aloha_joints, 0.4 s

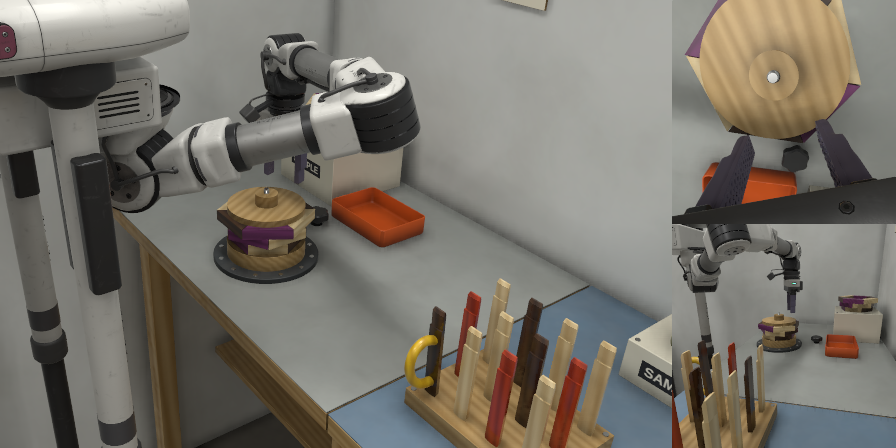R joints 50 107 -81 131 -71 86 -120, 570 114 1018, 0 0 -100, -38 92 0, 57. Torso joints 665. Base. Camera -135 -939 1587, 55 69 -47, 80 -60 5
[0.866, 1.875, -1.407, 2.287, -1.234, 1.493, -2.103, 0.52, 0.665, 0.000, 0.000, 0.000]

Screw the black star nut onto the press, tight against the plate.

[0.731, 1.859, -1.555, 2.081, -1.313, 1.439, -1.919, 0.62, 0.665, 0.000, 0.000, 0.000]
